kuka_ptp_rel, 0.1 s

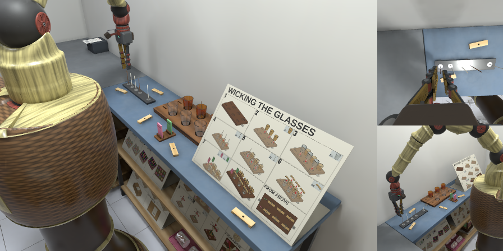R joints -29 41 30 69 0 39 44, 623 326 120, 0 0 -100, -27 -96 0, 14. Torso joints 363. Camera -273 -730 666, 66 49 -57, 60 -80 1

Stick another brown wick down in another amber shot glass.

; hold
